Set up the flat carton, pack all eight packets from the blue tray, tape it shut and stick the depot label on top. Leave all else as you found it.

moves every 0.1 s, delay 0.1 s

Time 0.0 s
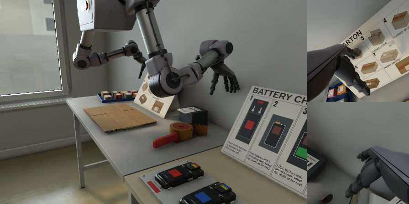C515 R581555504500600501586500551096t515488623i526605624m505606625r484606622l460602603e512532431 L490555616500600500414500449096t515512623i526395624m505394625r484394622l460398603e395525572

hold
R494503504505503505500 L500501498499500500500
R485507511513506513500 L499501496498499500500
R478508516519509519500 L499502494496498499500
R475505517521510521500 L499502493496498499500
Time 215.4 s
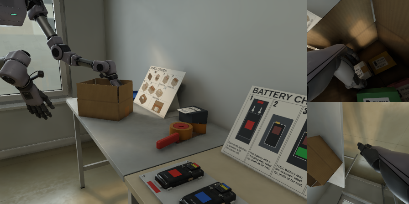C515 R376560498501514599509599486029t556604574i530643597m505654602r480644597l456622585e300521494 L442589578475597505409475532066t515494624i524413625m505413625r489460563l473462558e356515599

L498465496499500493500r500500502
L496450494497500489500
L495445495496500486500
L494445497496500484500
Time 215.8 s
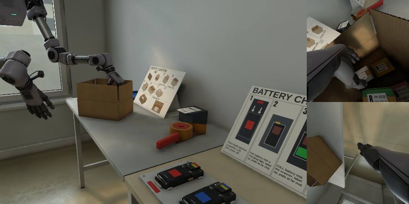C515 R376560498501514599509599486029t556604574i530643597m505654602r480644597l456622585e300521494 L441574576487599502406487533066t515494624i524413625m505413625r489460566l473462559e348519601

L493446500495499484500
L492449511495498484500
L490457526496496485500
L488471541498494488500
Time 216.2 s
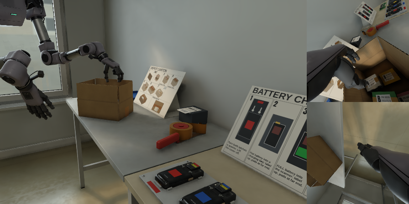C515 R376560498501514599509599486029t556604574i530643597m505654602r480644597l456622585e300521494 L439553578510599496405511531066t515494624i524413625m505413625r489460566l473462559e336524604

L487483549499493491500
L487492553500494494500
L486497554500495495500
L485503554500495498500
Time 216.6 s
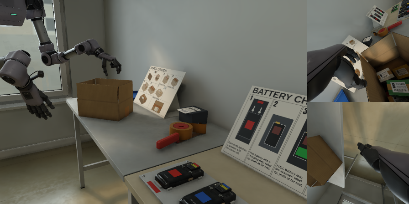C515 R376560498501514599509599486029t556604574i530643597m505654602r480644597l456622585e300521494 L435546598522597497405522522066t515494624i524413625m505413625r489460566l473462559e326526623

L483510552499495501500
L482518547498494503500
L482526544497493505500
L482532541496492508500
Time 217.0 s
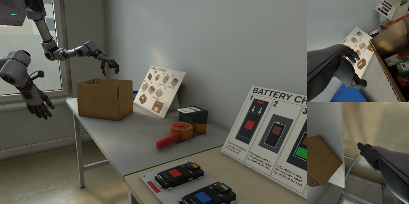C515 R376560499501514599509599486029t556604574i530643597m505654602r480644597l456622585e300521494 L427551619521598496403521514066t515494624i524413625m505413625r489460566l473462559e319519650

L484533541496492509500
L483533542497491509500
L483532543497490508500
L482529544497490507500
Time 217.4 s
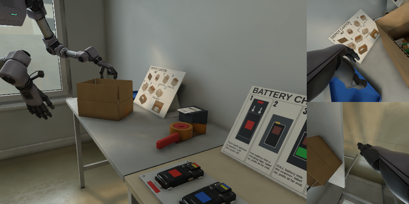C515 R376560499501514599509599486029t556604574i530643597m505654602r480644597l456622585e300521494 L420565635510599493400510501066t515494624i524413625m505413625r489460566l473462559e315509666

L482526546497489507500
L482523547498489507500
L482521548498489507500
L482517549499488506500
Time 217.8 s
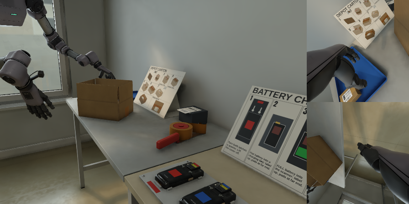C515 R376560499501514599509599486029t556604574i530643597m505654602r480644597l456622585e300521494 L412575654501599490401500486066t515494624i524413625m505413625r489460566l473462559e313500676

L482514552499488506500
L482510553499488505500
L484507552499488504500
L488504541500490503500
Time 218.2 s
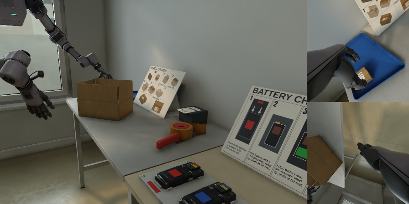C515 R376560498501514599509599486029t556604574i530643597m505654602r480644597l456622585e300521494 L404580675496599487405492469066t515494624i524413625m505413625r489460566l473462559e313490684

L495501519500495502500
hold
hold
L500503499
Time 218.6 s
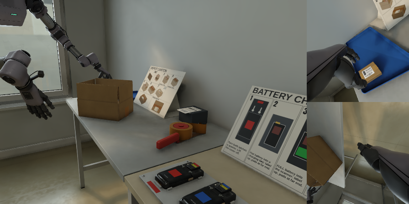C515 R376560498501514599509599486029t556604574i530643597m505654602r480644597l456622585e300521494 L402581682494599486408489463066t515494624i524413625m505413625r489460566l473462559e315485688

L499517496500497500500
L499532493500494500500
L499534491500495500500
L500528495
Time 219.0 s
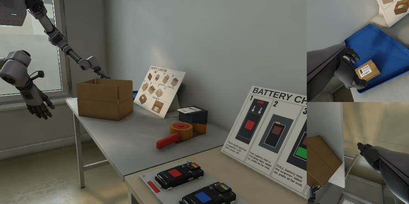C515 R376560498501514599509599486029t556604574i530643597m505654602r480644597l456622585e300521494 L402589681495599486410489459066t515494624i524413625m505413625r489460566l473462559e313493682

L500521500
L500519500
L499512499
L500505500
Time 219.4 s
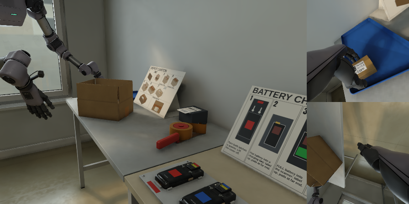C515 R376560498501514599509599486029t556604574i530643597m505654602r480644597l456622585e300521494 L402598680495599486410489458066t515494624i524413625m505413625r489460566l473462559e313503673

hold
hold
Lt500497500i500502500m500502500
Lt500494500i499506500m500505500
hold
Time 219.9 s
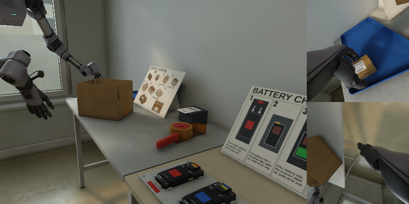C515 R376560498501514599509599486029t556604574i530643597m505654602r480644597l456622585e300521494 L402599680495599486410489458066t515494624i524413625m505413625r489460566l473462559e313504672

Lt500494500i499505500m500505500
Lt500495500i500505500m500505500
Lt500496500i500505500m500505500
Lt500496500i500505500m500505500
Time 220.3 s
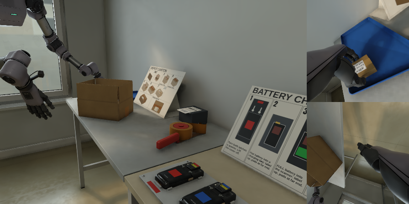C515 R376560498501514599509599486029t556604574i530643597m505654602r480644597l456622585e300521494 L402599680495599486410489458052t515487624i524419625m505419625r489460566l473462559e313504672

Lt500499500i500501500m500501500
Lt501492500i500502500m500502500r500500499l500500499
Lt501485498i500505499m500505498r500500497l500500498
L500496500t501481497i499508499m500507498l500500497
L502477502t501483497m500508498r500500497
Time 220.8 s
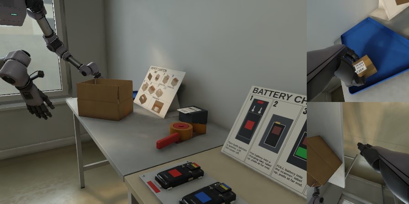C515 R376560498501514599509599486029t556604574i530643597m505654602r480644597l456622585e300521494 L402599680495599486410489458049t515485624i523421625m505421625r489460565l473462558e313504672

L503458500501501499500t501483497i499510499m500510498r500500497l500500498
L506456484501505498500l500500498
L508464462500510498500r500500497l500500498
L510474448499513497500t502483497r500499497l500500498
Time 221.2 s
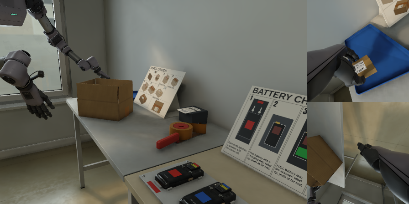C515 R376560499501514599509599486029t556604574i530643597m505654602r480644597l456622585e300521494 L403586678496599488409491460047t514484624i523422625m505422625r489460561l473462555e312494681

L512477446500514496500
L514478447501515495500r500499498l500499498
L515476447502515494500
L514473449503515493500m500509498r500499498
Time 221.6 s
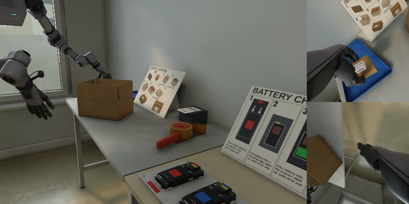C515 R376560499501514599509599486029t556604574i530643597m505654602r480644597l456622585e300521494 L408576657499599489403496478047t515484624i523422625m505422625r488459558l473462553e311496680

L513470452503514493500
L513467455503513492500r500499499l500499499
L513464456503513491500
L512462458503512490500
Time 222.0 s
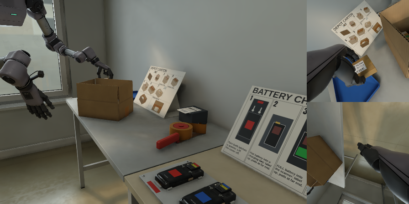C515 R376560499501514599509599486029t556604574i530643597m505654602r480644597l456622585e300521494 L414564637507599493400507498047t515484624i523422625m505422625r488458556l473461552e311504672

L513461458504511490500
L516466457504509491500
L520473455503506492500
L523486452500504495500
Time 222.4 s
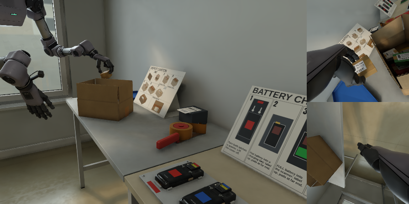C515 R376560499501514599509599486029t556604574i530643597m505654602r480644597l456622585e300521494 L420549620520598497403520514047t515484624i523422625m505422625r488458556l472461551e313514660

L523497450498503499500
L522502445498503502500
L518501443497504503500
L515501444497505504500
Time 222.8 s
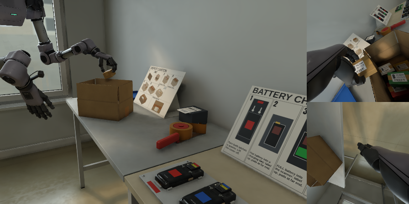C515 R376560499501514599509599486029t556604574i530643597m505654602r480644597l456622585e300521494 L429545600523597495405523519047t515484624i523422625m505422625r488458556l472461551e320526629

L513503445498507505500
L513510446498507507500
L512520450499507510500
L510535462500506514500
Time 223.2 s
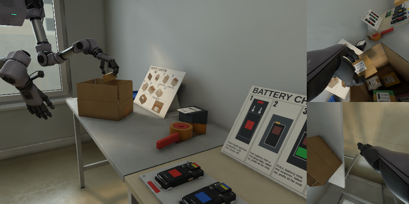C515 R376560498501514599509599486029t556604574i530643597m505654602r480644597l456622585e300521494 L435547577515598490405517527047t515484624i523422625m505422625r488458556l472461551e329526605

L508546476502505516500
L504554489502503517500
L503557495501503517500
L502554498499502515500
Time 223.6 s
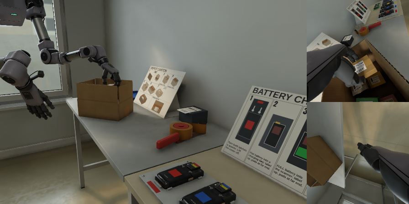C515 R376560498501514599509599486029t556604574i530643597m505654602r480644597l456622585e300521494 L438565565492599492406496534047t515484624i523422625m505422625r488458556l472461551e340521597

L502549498498501513500
L500540499497500511500
L500530500497500508500
L500517501498500504500
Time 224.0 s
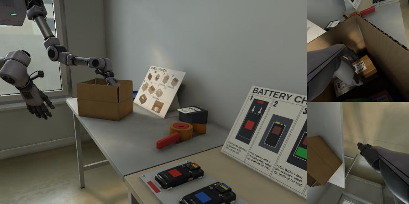C515 R376560498501514599509599486029t556604574i530643597m505654602r480644597l456622585e300521494 L437585564472596489409478536047t515484624i523422625m505422625r488458556l472461551e352516596

L500506501
hold
hold
L500500500t501487498i500507499m500507499l500499500
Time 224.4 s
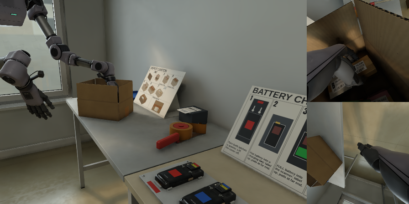C515 R376560498501514599509599486029t556604574i530643597m505654602r480644597l456622585e300521494 L437589564469594488410475537047t515484624i523422625m505422625r488458556l472461551e355515596

Lt500496500i500502500m500502500
Lt500501500i500499500m500499500l500501500
Ll500501500
Li500499500m500499500
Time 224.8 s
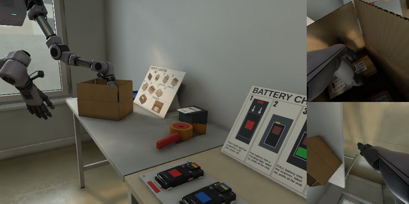C515 R376560498501514599509599486029t556604574i530643597m505654602r480644597l456622585e300521494 L437589564469594488410475537050t514486624i523421625m505421625r488458556l472461551e355515596

Lt500501500i500499500m500499500
Lt500503500i500497500m500497500
Lt500507500i501494500m500493500r500501503l500501502
Lt501509500i501493500m500493500r500501505l500501505
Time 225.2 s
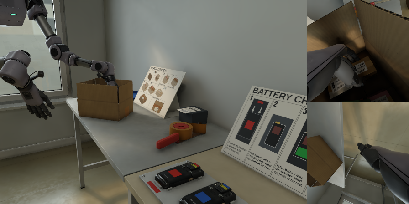C515 R376560498501514599509599486029t556604574i530643597m505654602r480644597l456622585e300521494 L437589564469594488410475537054t514488624i524419625m505418625r488458556l472461551e355515596

Lt501506500r500501505
Lt500502500i500498500r500501506l500501505
Lr500501505l500500504
L500496500t500499500l500500503
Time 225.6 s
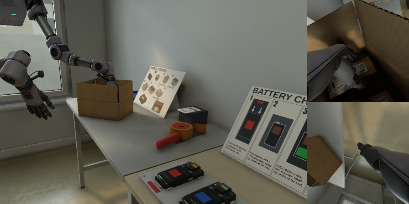C515 R376560498501514599509599486029t556604574i530643597m505654602r480644597l456622585e300521494 L437589564469594488410475537067t515495624i524413625m505412625r489459563l473462557e355515596

L500478501502500494500
L500457502504499488500r500500501
L498446503504498485500
L498443504502498484500
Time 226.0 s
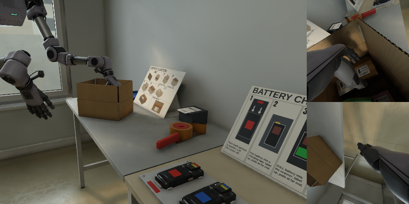C515 R376560498501514599509599486029t556604574i530643597m505654602r480644597l456622585e300521494 L437578564480598491408484535066t515494624i524413626m505412625r489460566l473462559e349518597

L497443504500498483500
L495443505498498482500
L493446507497498483500
L492448508497498484500
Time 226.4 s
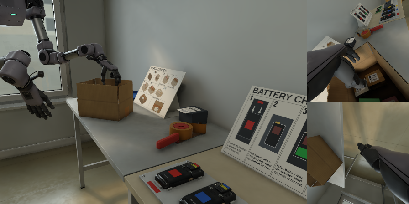C515 R376560498501514599509599486029t556604574i530643597m505654602r480644597l456622585e300521494 L437555566504599490406507532066t515494624i524413626m505412625r489460566l473462559e336523597

L494466506498499490500
L498486502
hold
hold
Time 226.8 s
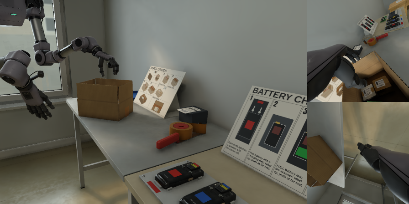C515 R376560498501514599509599486029t556604574i530643597m505654602r480644597l456622585e300521494 L436543568516598488407519531066t515494624i524413626m505412625r489460566l473462559e330524597

L487506517503505503500t500498500i500501500m500502500
L476512532506510506500t500496500
L472518537508513509500t500491500i500504500m500504500r500500498l500500499
L478522527507514511500t500499500i500501500m500501500r500501500l500501500
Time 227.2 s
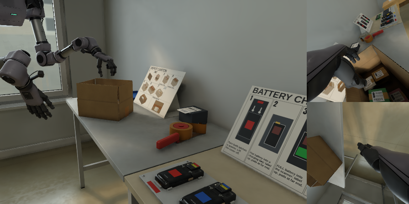C515 R376560499501514599509599486029t556604574i530643597m505654602r480644597l456622585e300521494 L429546576510599492409513539063t515491624i524413625m505414625r489460566l473462559e328526604

L486528516506513513500i500501500
L493534510504512515500t500504500r500500501l500500501
L498537505502511516500
L500535503501509515500
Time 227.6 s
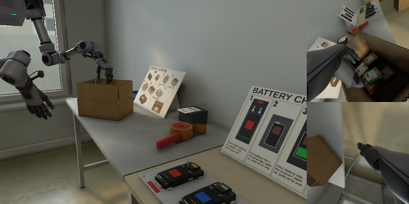C515 R376560498501514599509599486029t556604574i530643597m505654602r480644597l456622585e300521494 L423559583491600499417493555061t515491624i524415625m505415625r489460566l473463560e331526616

L500522501501506510500
L500508500
hold
hold
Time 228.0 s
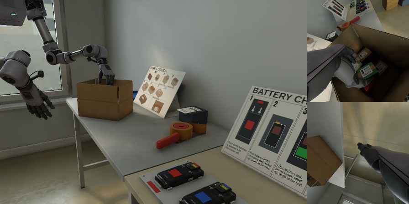C515 R376560498501514599509599486029t556604574i530643597m505654602r480644597l456622585e300521494 L423566583479598501423483561061t515491624i524415625m505415625r489460566l473462560e337524616

L500510501
L500520500
L499526500
L500524500
L500524500
